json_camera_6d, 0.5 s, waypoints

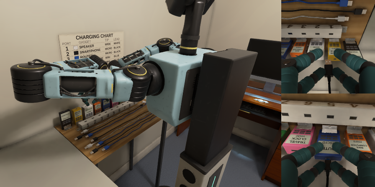R -203 22 1062, -31 71 63, -63 34 -70, 13, tips 19 -15 131, 19 14 131, -19 11 129, -19 -12 130. L -260 33 869, -34 70 63, -66 29 -69, 17, tips 19 17 131, 19 -16 131, -19 -12 130, -19 15 131. Base. Camera 579, 5 -91 -42
{"right": {"position": [-0.203, 0.022, 1.062], "rotation": [0.714, 0.614, -0.337, -0.627, 0.345, -0.699], "gripper": 0.013, "thumb": [0.019, -0.015, 0.131], "index": [0.019, 0.014, 0.131], "middle": [-0.019, 0.011, 0.129], "ring": [-0.019, -0.012, 0.130]}, "left": {"position": [-0.260, 0.033, 0.869], "rotation": [0.667, 0.651, -0.363, -0.661, 0.292, -0.691], "gripper": 0.017, "thumb": [0.019, 0.017, 0.131], "index": [0.019, -0.016, 0.131], "middle": [-0.019, -0.012, 0.130], "ring": [-0.019, 0.015, 0.131]}, "base": [0.000, 0.000, 0.000]}

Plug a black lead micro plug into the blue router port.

{"right": {"position": [-0.206, 0.031, 1.064], "rotation": [0.624, 0.657, -0.423, -0.731, 0.299, -0.614], "gripper": 0.013, "thumb": [0.019, -0.014, 0.131], "index": [0.019, 0.014, 0.131], "middle": [-0.019, -0.001, 0.124], "ring": [-0.019, 0.000, 0.125]}, "left": {"position": [-0.260, 0.033, 0.869], "rotation": [0.667, 0.651, -0.363, -0.661, 0.291, -0.692], "gripper": 0.017, "thumb": [0.019, 0.016, 0.131], "index": [0.019, -0.016, 0.131], "middle": [-0.019, 0.000, 0.125], "ring": [-0.019, 0.002, 0.126]}, "base": [0.000, 0.000, 0.000]}
